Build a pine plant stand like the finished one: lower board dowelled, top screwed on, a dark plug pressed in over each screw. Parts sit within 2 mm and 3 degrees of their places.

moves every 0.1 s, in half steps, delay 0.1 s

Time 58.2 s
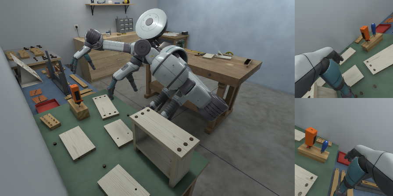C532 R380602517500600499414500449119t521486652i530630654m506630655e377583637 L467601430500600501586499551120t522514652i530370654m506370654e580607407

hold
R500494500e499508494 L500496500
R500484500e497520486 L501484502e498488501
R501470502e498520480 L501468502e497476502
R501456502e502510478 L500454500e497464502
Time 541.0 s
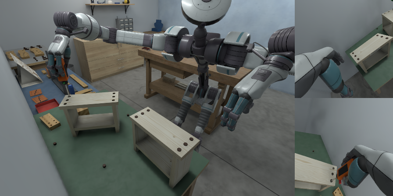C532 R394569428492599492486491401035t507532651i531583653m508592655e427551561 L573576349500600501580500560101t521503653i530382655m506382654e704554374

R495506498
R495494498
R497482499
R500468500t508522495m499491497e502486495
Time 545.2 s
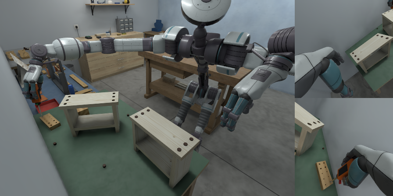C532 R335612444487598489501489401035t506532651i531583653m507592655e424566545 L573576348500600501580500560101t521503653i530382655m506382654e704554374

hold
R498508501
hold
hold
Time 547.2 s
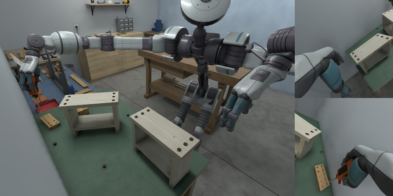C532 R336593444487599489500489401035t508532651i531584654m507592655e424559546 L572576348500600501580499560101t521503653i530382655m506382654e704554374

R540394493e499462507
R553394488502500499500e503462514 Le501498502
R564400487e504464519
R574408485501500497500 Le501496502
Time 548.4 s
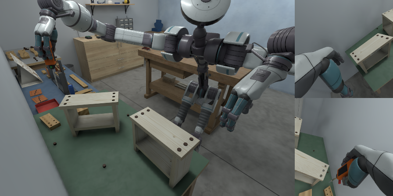C532 R387548433490599491501491400035t508532651i531584654m507592655e427544557 L573576348500600501580499560101t521503653i530382655m506382654e704554374

R613472477
R615476476501500497500
R615482476e501486493
R615486476501498497500e502482495
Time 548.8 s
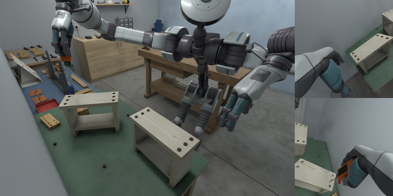C532 R410543428491599492500492400035t508532651i531584654m507592655e427542557 L573576348500600501580499560101t521503653i530382655m506382654e704554374

R617490475501498497500
R617496475
R617502475501500497500
R611510476e497490479
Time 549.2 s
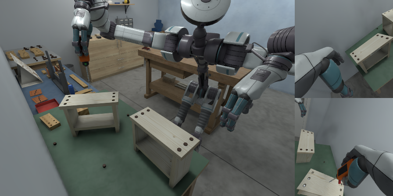C532 R435543423492599492501492400035t508532651i531584654m507592655e427540554 L573576348500600501580499560101t521503653i530382655m506382654e704554374

R606518477501500497500e498486476
R590528481501498497500e497494479
R568536487e498500488
R542544492501500497500
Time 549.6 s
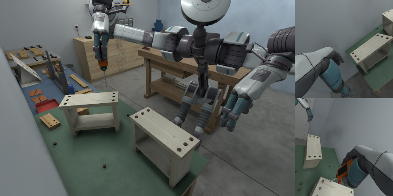C532 R453548419494600493502493400035t508532651i531584654m507592655e426538550 L573576348500600501580499560101t521503653i530382655m506382654e704554374

R519546496
R506540499
R500528500
R501516502
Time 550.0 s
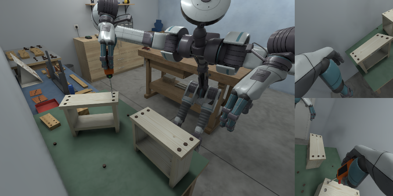C532 R456557418495600493501494400035t508532651i531584654m507592655e426541550 L573576348500600501580500560101t521503653i530382655m506382654e704554374

R501506502
hold
hold
hold
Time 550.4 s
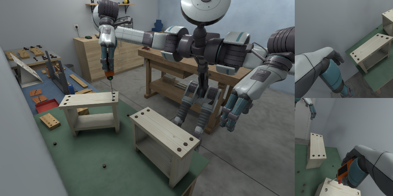C532 R456558419495600493501493400035t508532651i531584654m507592655e426541551 L573576348500600501580500560101t521503653i530382655m506382654e704554374

R500500500
R502502499
R502506499
R502510499
R500514500
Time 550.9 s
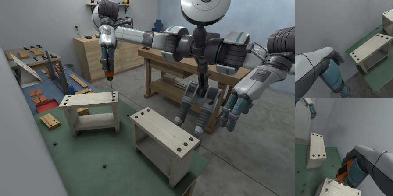C532 R456559418495600493501494400035t508532651i531584654m507592655e426542551 L573576348500600501580500560101t521503653i530382655m506382654e704554374

R501514502
R501512502t504521495m500490498
R500510500
R500508500
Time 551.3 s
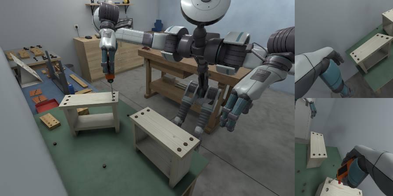C532 R456562418495600493501493400035t507532651i531584654m507592655e426543551 L573576348500600501580500560101t521503653i530382655m506382654e704554374

hold
R503502501
hold
hold
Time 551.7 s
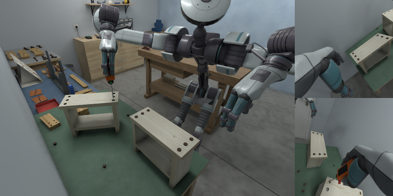C532 R456563418495600493501493400035t507532651i531584654m507592655e426544552 L573576348500600501580500560101t521503653i530382655m506382654e704554374

hold
hold
R500498500
hold
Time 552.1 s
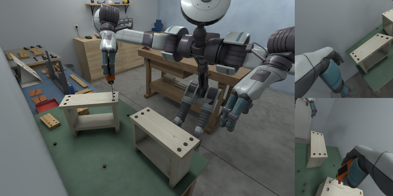C532 R456563418495600493501493400035t507532651i531584654m507592655e426544552 L573576348500600501580500560101t521503653i530382655m506382654e704554374

R500500500
R500502500
hold
R500502500
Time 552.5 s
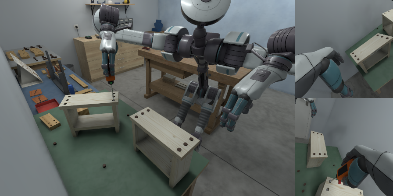C532 R456564418495600493501494400035t507532651i531584654m507592655e426544552 L573576348500600501580500560101t521503653i530382655m506382654e704554374

R499502498
R499502498
R500502500
R500504500
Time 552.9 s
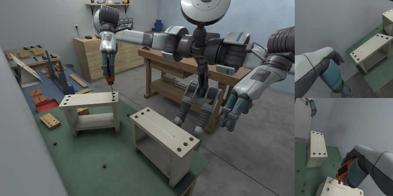C532 R456564418495600493501493400035t507532651i531584653m507592655e426544552 L573576348500600501580500560101t521503653i530382655m506382654e704554374

R498506501
R498508501
R498510501
R499512498
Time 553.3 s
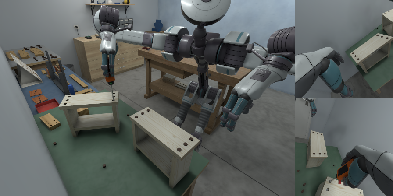C532 R456565418494600493501493400035t506532651i531583653m507592655e426544552 L573576348500600501580500560101t521503653i530382655m506382654e704554374

R497512499502500499500
R497514499e501498502
Re500500504
hold
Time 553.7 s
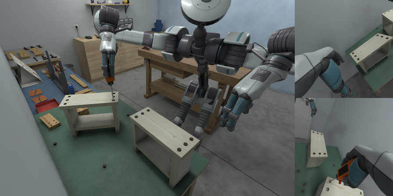C532 R456565418494600493501493400035t505532650i531583653m508592655e426544552 L573577348500600501580500560101t521503653i530382655m506382654e704554374

Rt508520496
R497514499
hold
R500514500
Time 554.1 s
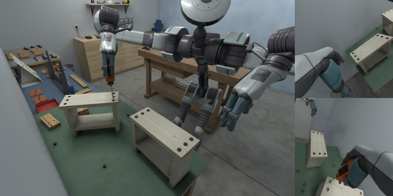C532 R456565418494600493501493400035t505532650i531583653m508592655e426544552 L573576348500600501580500560101t521503653i530382655m506382654e704554374

hold
R498514501
Rt509520496
R497514499
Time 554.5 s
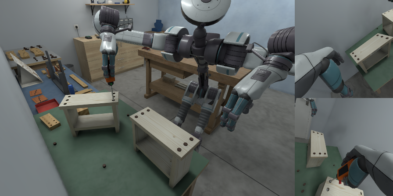C532 R456565418494600493502493400035t505532650i531583653m508592655e426544552 L573576348500600501580500560101t521503653i530382655m506382654e704554374

hold
R497516499
hold
hold
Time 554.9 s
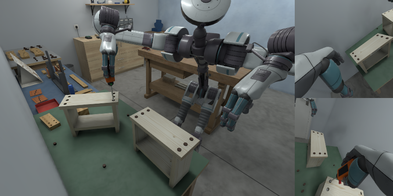C532 R456566418494600493502493400035t506532651i531583653m508592655e426544552 L573576348500600501580500560101t521503653i530382655m506382654e704554374

hold
R497516499
hold
Rt510520496i499492498
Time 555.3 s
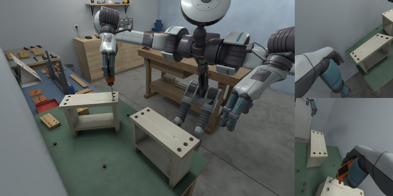C532 R456566418494600493502493400035t505532651i531583653m508592655e426545552 L573576348500600501580500560101t521503653i530382655m506382654e704554374

hold
hold
hold
hold
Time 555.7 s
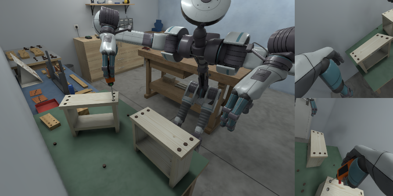C532 R456566418494600493502493400035t506532651i531583653m508592655e426545552 L573576348500600501580500560101t521503653i530382655m506382654e704554374

R500514500
hold
hold
hold
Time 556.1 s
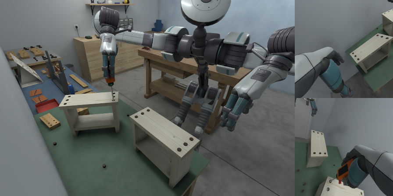C532 R456566418494600493502493400035t506532651i531583653m508592655e426545552 L573576348500600501580500560101t521503653i530382655m506382654e704554374

hold
hold
R497514499
hold
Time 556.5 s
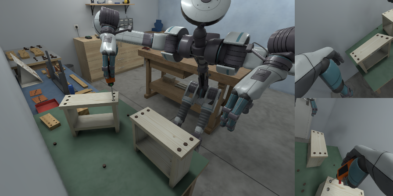C532 R456566418494600493502493400035t506532651i531583653m508592655e426545552 L573576348500600501580500560101t521503653i530382655m506382654e704554374

R497516499
Rt511520496m499489497
R498518501
hold
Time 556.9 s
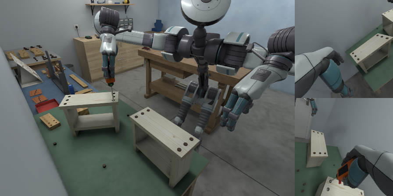C532 R456566418494600493502493400035t506532651i531583653m508592655e426545552 L573576348500600501580500560101t521503653i530382655m506382654e704554374

R497518499
hold
hold
R497518499
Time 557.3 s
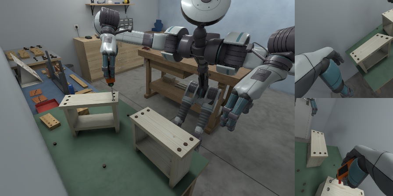C532 R456567418494600493502493400035t506532651i531583653m508592655e426545552 L573576349500600501580500560101t521503653i530382655m506382654e704554374

hold
R497518499
R497520499
hold
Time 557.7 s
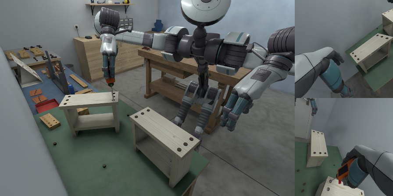C532 R456567418494600493502493400035t506532651i531583653m508592655e426545552 L573576349500600501580500560101t521503653i530382655m506382654e704554374

hold
Rt516521496m499488497
R497520499
hold
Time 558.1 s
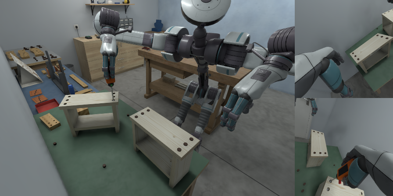C532 R456567418494600493502493400035t508532651i531584653m507592655e426545552 L573576349500600501580500560101t521503653i530382655m506382654e704554374

R497520499
hold
R497522499
hold
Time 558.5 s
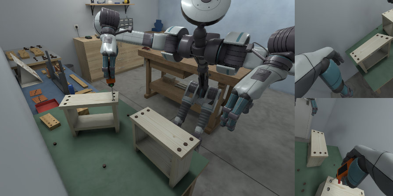C532 R456567418494600493502493400036t510532651i531585653m507592655e426545552 L573576349500600501580500560101t521503653i530382655m506382654e704554374

hold
hold
R495522498
hold
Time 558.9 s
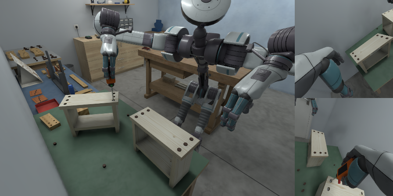C532 R456567418494600493502493400036t510532651i531585653m507592655e426545552 L573576349500600501580500560101t521503653i530382655m506382654e704554374

hold
R497522499
hold
R497522499
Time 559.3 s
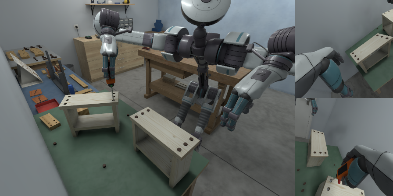C532 R456568418494600493502493400036t510532651i531585653m507592655e426545552 L573576349500600501580500560101t521503653i530382655m506382654e704554374

hold
R497522499
hold
R496524498
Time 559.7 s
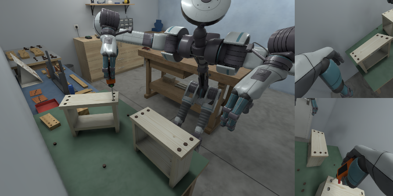C532 R456568418494600493502493400036t510532651i531585653m507592655e426545552 L573576349500600501580500560101t521503653i530382655m506382654e704554374

hold
hold
R496524500
hold
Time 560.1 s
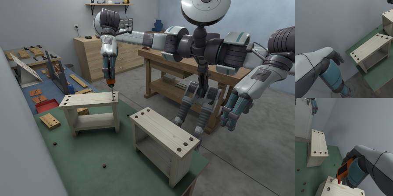C532 R456568418494600493502493400036t510532651i531585653m507592655e426546552 L573576349500600501580500560101t521503653i530382655m506382654e704554374

hold
hold
R496524498
hold
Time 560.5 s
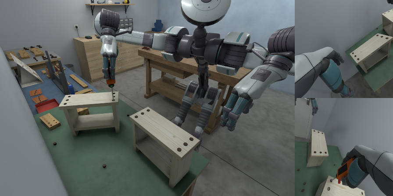C532 R456568418494600493502493400036t510532651i531585653m507592655e426546552 L573576349500600501580500560101t521503653i530382655m506382654e704554374

R497524499
hold
R496526500
hold
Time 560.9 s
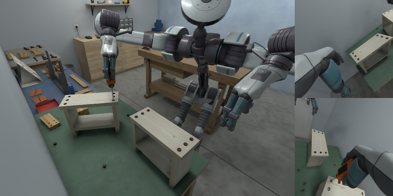C532 R456568418494600493502493400036t510532651i531585653m507592655e426546553 L573576349500600501580500560101t521503653i530382655m506382654e704554374

R495526498
R496528498
R496528498
R497530499
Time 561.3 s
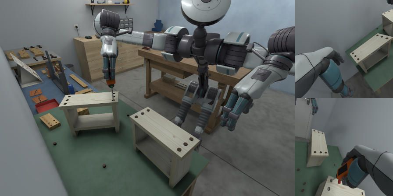C532 R456569418494600493503493400035t510532651i531584653m507592655e426546553 L573576349500600501580500560101t521503653i530382655m506382654e704554374

R495530498
R495530498
R495530498
hold
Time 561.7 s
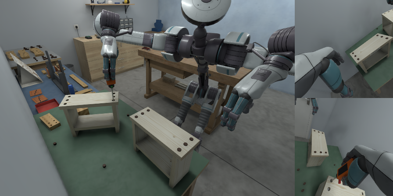C532 R456569418494600493503493400035t507532650i531584653m508593655e426546553 L573576349500600501580500560101t521503653i530382655m506382654e704554374

hold
hold
hold
hold
hold
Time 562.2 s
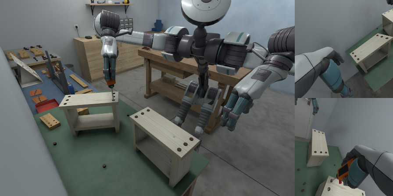C532 R456569418494600492503493400035t506532650i531583653m508593655e426546553 L573576349500600501580500560101t521503653i530382655m506382654e704554374

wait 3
R495526498
R495522498
R496514500
R496504500
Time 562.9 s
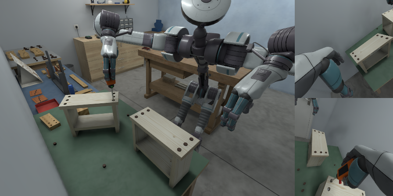C532 R456569418494600493503493400035t509532651i531584653m507592655e426546553 L573576348500600501580500560101t521503653i530382655m506382654e704554374

R496494500e501490502
R497482499
R500466500t507522495i499489497m499491497
R500456500t502523495i499487497m500493498
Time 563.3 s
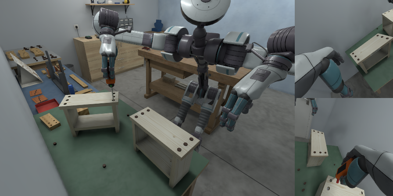C532 R456565418495600494501494400036t517531652i530586654m506589655e426544552 L573576348500600501580500560101t521503653i530382655m506382654e704554374

R497444502500504500500t500523494
R488442507500508500500t500522494
R466450517500516500500e505480513
R442470531500524500500t501521494m500491497e508490530
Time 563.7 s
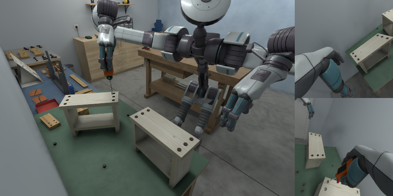C532 R451554420495600494494494400036t513532652i530586654m506591655e426541552 L573576348500600501580500560101t521503653i530382655m506382654e704554374

R418492542498532501500e511502551
R406514549498536501500t501521495
R401528552499538503500
R400538550501538502500
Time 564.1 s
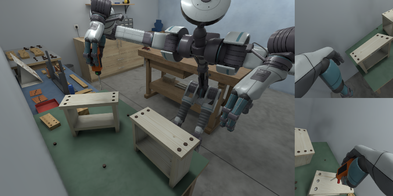C532 R434557429493600495472493404036t511531652i530585654m506591655e428543563 L573576348500600501580500560101t521503653i530382655m506382654e704554374

R403544548501538502500t502521494i500489497
R405548547501538502500
R407550546499538503500e514518545
R408554548499538503500
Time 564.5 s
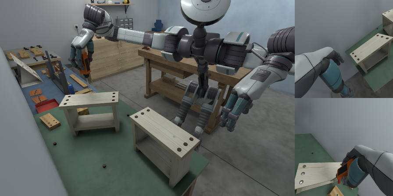C532 R415567439492600497448494415036t509532651i531585654m507591655e431548572 L573576348500600501580500560101t521503653i530382655m506382654e704554374

R411558546499538503500t502521495
R414564542501536502500
R422566537501536502500
R431564532501532502500
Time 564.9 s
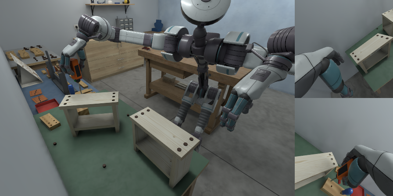C532 R397579448492600499427494432036t508532651i531584654m507592655e433552578 L573576348500600501580500560101t521503653i530382655m506382654e704554374

R449562524499528503500
R466558517499522503500
R483552510501514502500
R493548504501508502500
